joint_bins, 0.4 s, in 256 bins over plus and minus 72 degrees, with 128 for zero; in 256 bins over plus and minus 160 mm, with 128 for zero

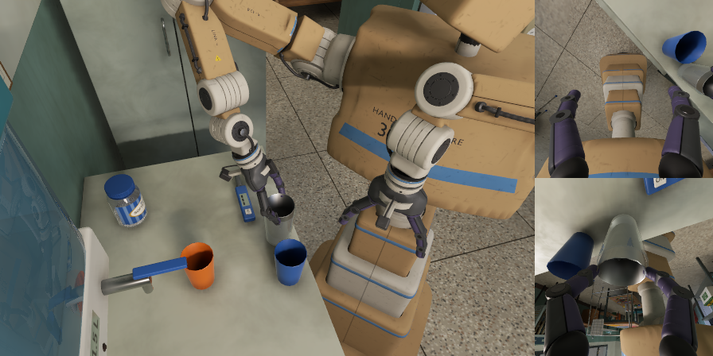R joints -38 134 18 136 -27 20 -36, 246 -250 126, -14 40 -91, -94 -34 0, 65, tips 0 -44 146, 0 37 146. L joints 124 -11 -94 95 -76 31 -71, 284 -14 221, 0 0 -100, 0 -100 0, 126, tips 0 75 146, 0 -74 147. Torso joints 501. Camera 732 -6 796, -59 -34 -73, -50 87 0

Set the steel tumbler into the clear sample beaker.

128 128 128 128 128 128 128 170 128 117 128 128 143 128 128 128 128 128 128 128 128 255 128 128 128 128 128 128 128
